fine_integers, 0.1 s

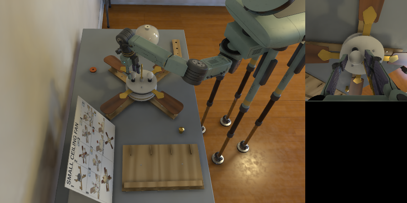R 720 -146 941, -13 5 -99, -85 -52 9, 45. Base. Camera 1072 823 2042, -27 -54 -79, -92 39 5
71975,-14628,94087,27091,-15313,-2095,4517,0,0,0

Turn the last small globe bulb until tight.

71985,-14632,94058,30387,-8056,-2124,4519,-2,5,0
